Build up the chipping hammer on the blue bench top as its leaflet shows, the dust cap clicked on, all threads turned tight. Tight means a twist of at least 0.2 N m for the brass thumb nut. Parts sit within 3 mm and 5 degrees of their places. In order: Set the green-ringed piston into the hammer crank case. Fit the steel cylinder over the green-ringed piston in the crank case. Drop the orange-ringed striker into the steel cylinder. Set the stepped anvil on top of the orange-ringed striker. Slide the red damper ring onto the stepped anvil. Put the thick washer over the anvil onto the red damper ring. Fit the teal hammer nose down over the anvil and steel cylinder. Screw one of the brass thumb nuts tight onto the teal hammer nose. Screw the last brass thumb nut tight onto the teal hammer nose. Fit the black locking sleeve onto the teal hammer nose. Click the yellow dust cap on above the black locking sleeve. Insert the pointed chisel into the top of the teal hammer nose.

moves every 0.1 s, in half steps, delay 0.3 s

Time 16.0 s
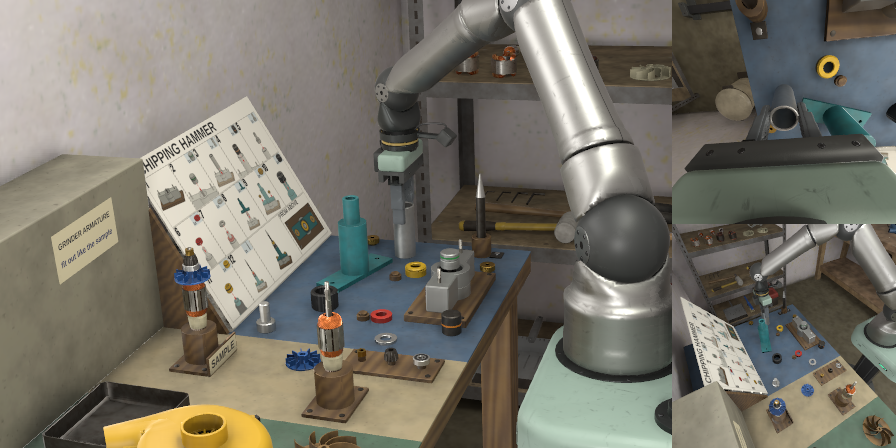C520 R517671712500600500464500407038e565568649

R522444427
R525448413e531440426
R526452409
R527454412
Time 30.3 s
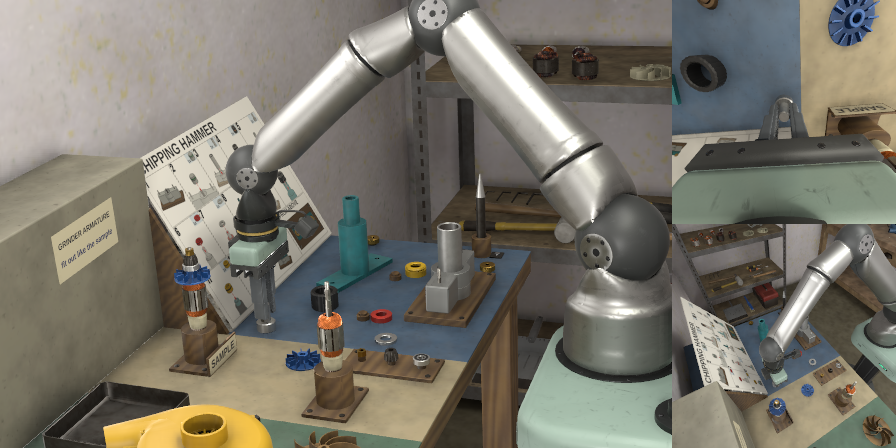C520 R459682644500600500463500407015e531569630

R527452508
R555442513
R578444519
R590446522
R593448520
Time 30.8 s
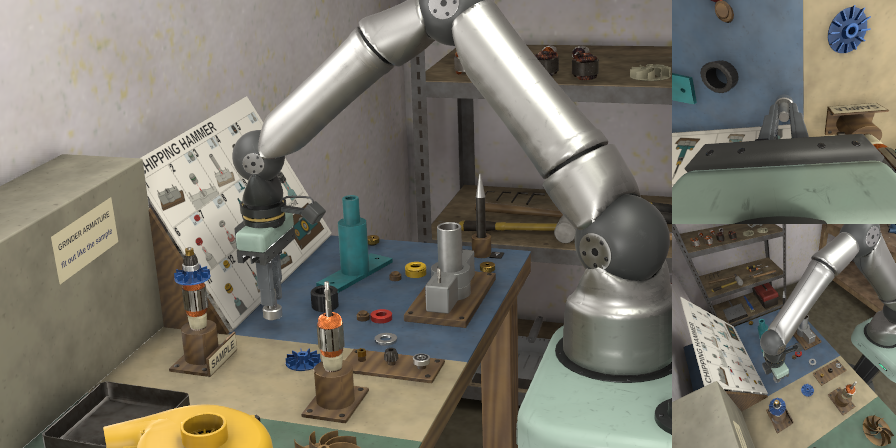C520 R464675645500600501464500407015e535566629

R593450520e576458472
R594452523
R594452523
R593452520
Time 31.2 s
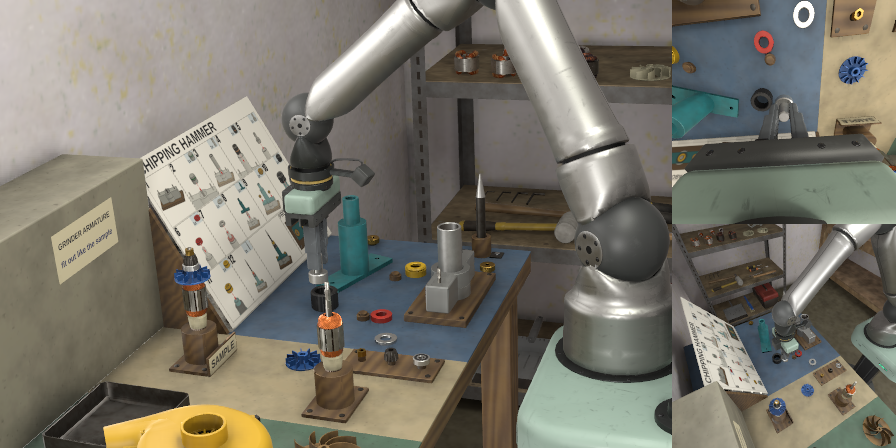C520 R483663650499600501463500407015e551554624

R594452521
R594452523
R594454523
R594460523
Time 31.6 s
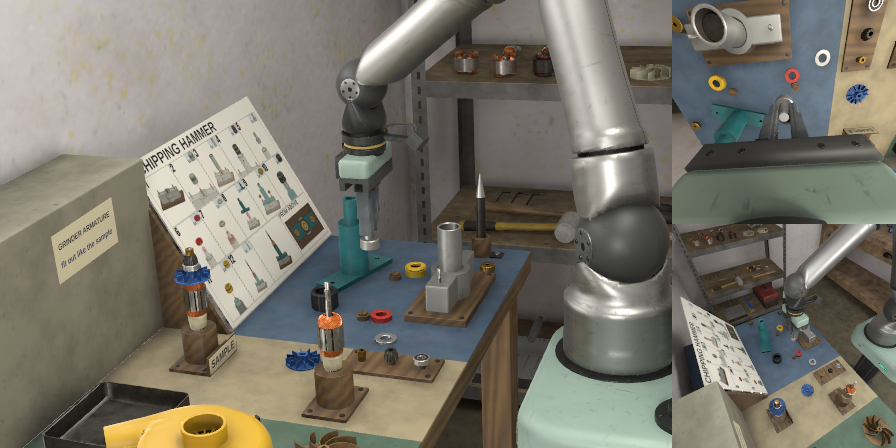C520 R504653654499600500464500407015e566546614

R586476520
R570494517
R543512511
R518520504
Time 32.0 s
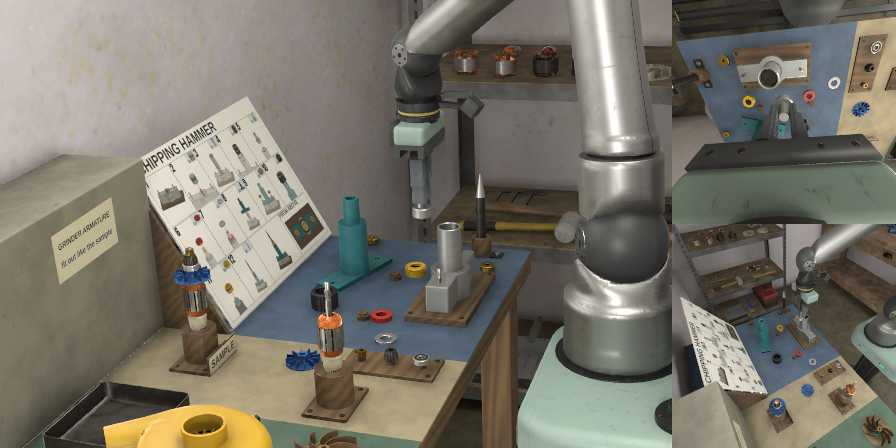C520 R527643660499600500463500407015e575540597

R504516501
hold
hold
hold
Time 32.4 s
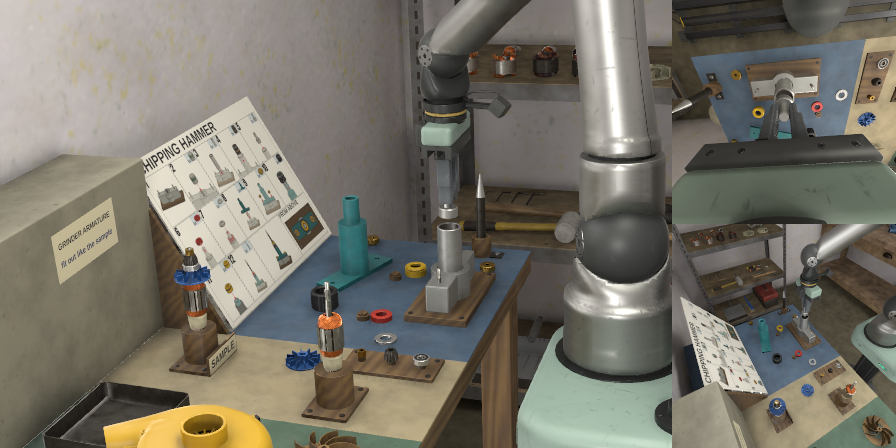C520 R533646661500600500463500407015e576540597

R500508500
R501518498
R501520498
R500516500
R500516500
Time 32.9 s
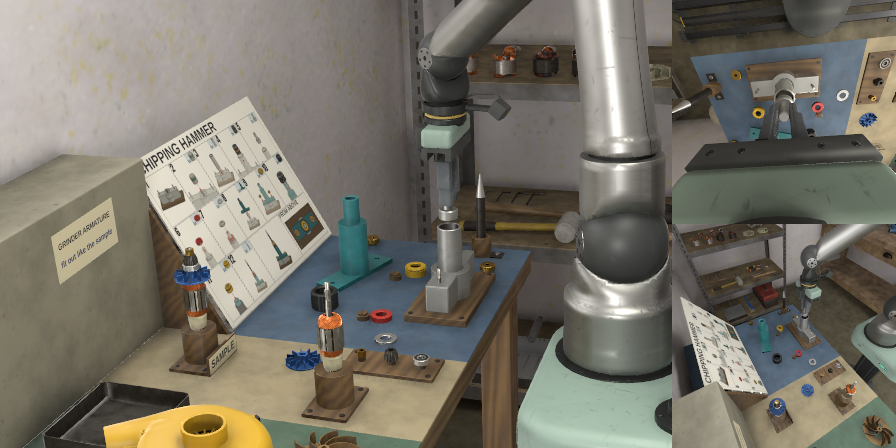C520 R533647661500600500463500407015e576540598

R500516500
hold
hold
R500500500
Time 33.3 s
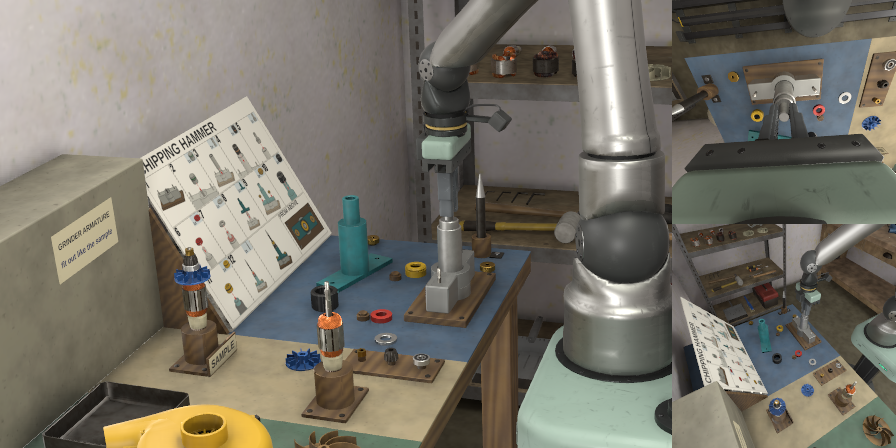C520 R533652661500600500463500407015e576541601

hold
R500500500500500500513
hold
hold
hold
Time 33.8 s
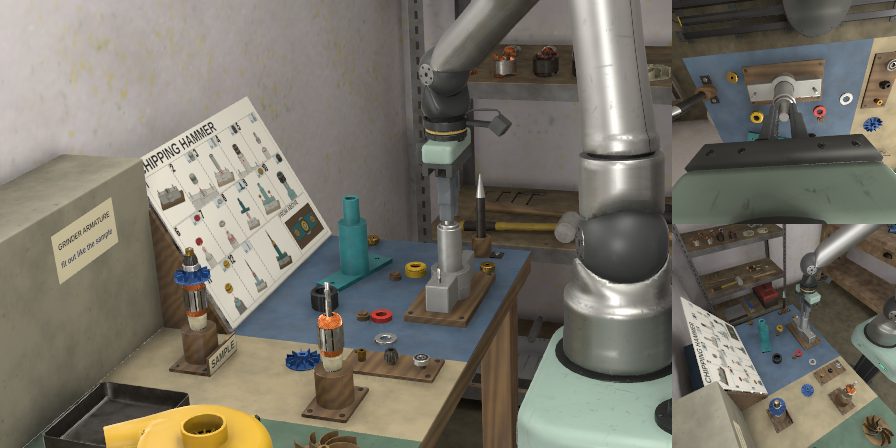C520 R533653661500600500463500407015e576541601

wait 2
R498472499500500500522
R491444497
R462446482
R433470467
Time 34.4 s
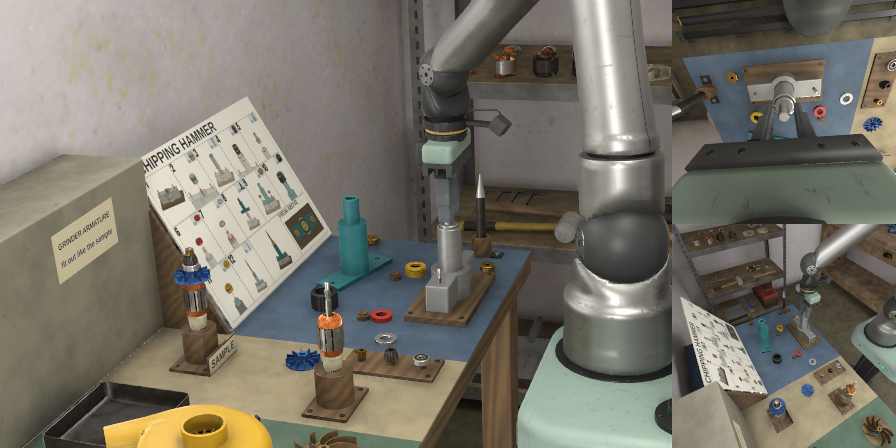C520 R533652661500600500463500407028e576541600

R421508461
R420544463
R429572468e476518572
R442586473
